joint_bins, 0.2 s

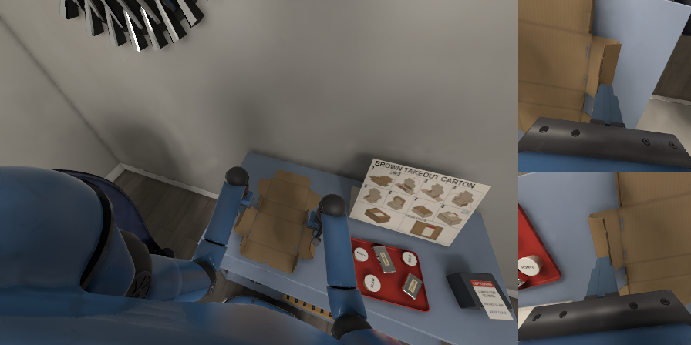R joints -20 8 99 0 -107 19, 460 -80 926, 0 1 -100, -1 100 1, 0. L joints 3 4 104 0 -108 -2, 458 234 928, 0 -1 -100, -1 100 -1, 0. Torso joints 782. Base. Head 20 52. Camera 101 26 1701, 58 21 -79, 34 -94 0

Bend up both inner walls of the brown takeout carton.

144 117 151 125 128 111 0 148 124 142 130 130 109 0 128 128 128 128 128 128
